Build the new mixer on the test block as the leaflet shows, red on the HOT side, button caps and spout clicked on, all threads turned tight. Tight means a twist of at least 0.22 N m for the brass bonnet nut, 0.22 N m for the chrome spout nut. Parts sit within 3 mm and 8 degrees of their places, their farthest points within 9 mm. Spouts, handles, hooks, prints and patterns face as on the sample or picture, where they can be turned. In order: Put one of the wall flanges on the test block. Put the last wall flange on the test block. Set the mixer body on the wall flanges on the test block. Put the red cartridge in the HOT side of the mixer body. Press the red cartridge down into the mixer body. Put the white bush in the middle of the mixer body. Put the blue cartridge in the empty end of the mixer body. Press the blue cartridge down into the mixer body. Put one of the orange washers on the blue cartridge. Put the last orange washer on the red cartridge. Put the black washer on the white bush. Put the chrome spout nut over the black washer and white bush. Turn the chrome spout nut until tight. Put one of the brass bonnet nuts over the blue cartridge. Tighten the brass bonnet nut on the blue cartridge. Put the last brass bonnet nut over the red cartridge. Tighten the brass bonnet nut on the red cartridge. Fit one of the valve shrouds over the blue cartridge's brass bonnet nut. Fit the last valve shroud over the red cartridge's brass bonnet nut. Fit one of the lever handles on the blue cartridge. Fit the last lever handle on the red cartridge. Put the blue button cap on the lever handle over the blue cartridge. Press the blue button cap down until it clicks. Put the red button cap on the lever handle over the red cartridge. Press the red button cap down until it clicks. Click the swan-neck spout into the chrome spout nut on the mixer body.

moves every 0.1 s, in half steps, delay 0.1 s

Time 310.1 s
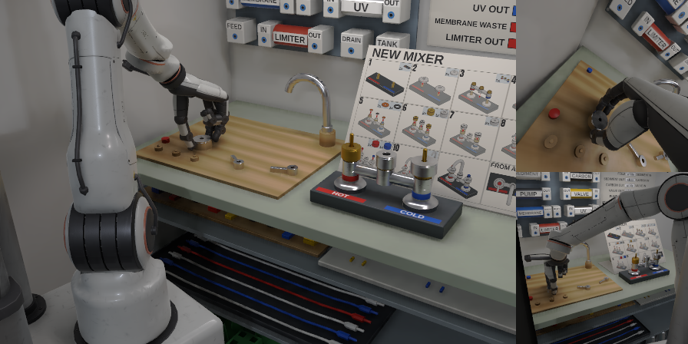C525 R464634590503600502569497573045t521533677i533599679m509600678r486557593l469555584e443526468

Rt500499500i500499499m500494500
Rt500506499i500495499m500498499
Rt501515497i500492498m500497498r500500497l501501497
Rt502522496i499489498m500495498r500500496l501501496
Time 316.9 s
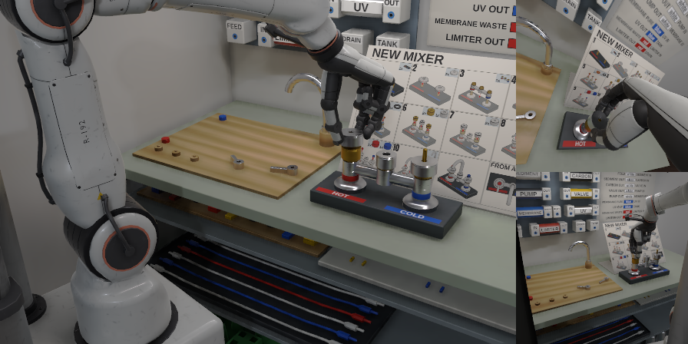C525 R546606518501600498585500553041t522534677i534596678m509596677r486561579l469559572e437523439

R500528500
R499524498
R499514498500500500500
R499506498
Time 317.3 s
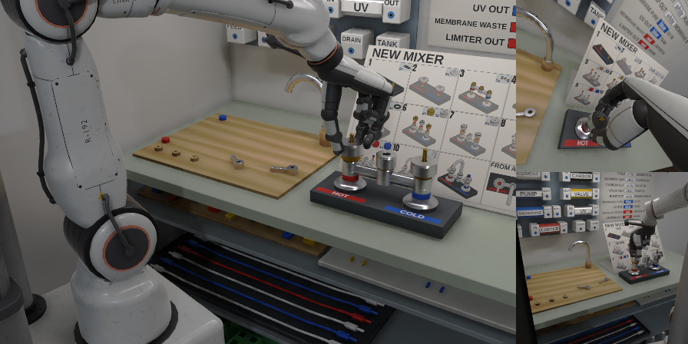C525 R546611518501600498585500553041t521534677i534596678m509596678r486561579l469559572e438523440

R499504498
hold
hold
Rt502510498i499493498m500497499
Rt500499500i500499500m500499500
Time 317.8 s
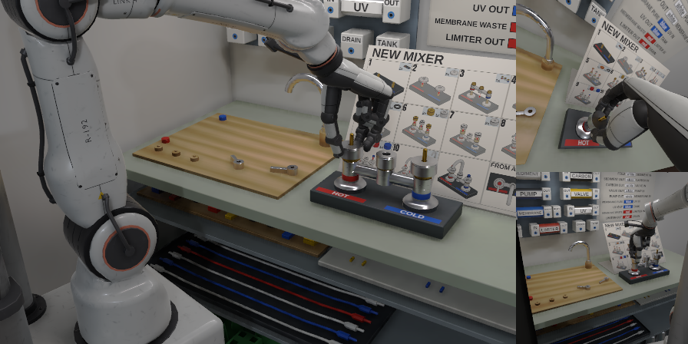C525 R546612518501600498585500553041t521534677i534596678m509596678r486561579l469559572e438523440

Ri500501500m500501500
Rt500499500i500502500m500502500
Rt500499500i500502500m500503500
R500498500t500498500i500502500m500503500
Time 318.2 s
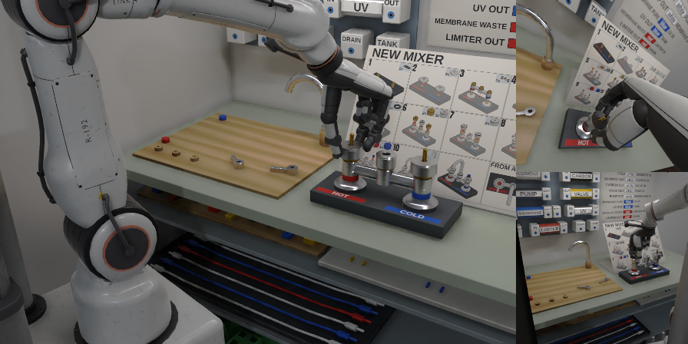C525 R546612518501600498585500553045t521532677i535598678m509598678r486561579l469559572e438523440

R500488500t500495500i499506500m500506500r500498505l501498504
R498478501t500505500i499496500m500497500r500496515l501496513
R487468511500496500500t501507500i499494500m500495500
R473468527500492500500i500494500m500495500
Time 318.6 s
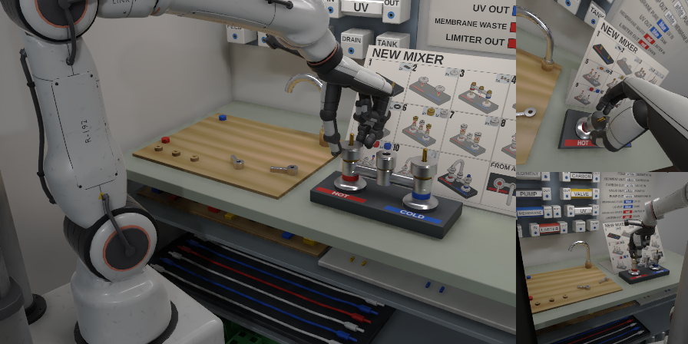C525 R546609518501600498585501553047t521532677i534599678m509600678r486557589l470556581e437523439

R453476546500488500500t500502500m500499500
R438490560503484501500t500508498i500496499m500496499r500501498l501500498
R431496568503482501500t500502500i500499500m500498500r500501500l501500500
R433500567503482501500t500505499i500497499m500498499r500500499l500500499
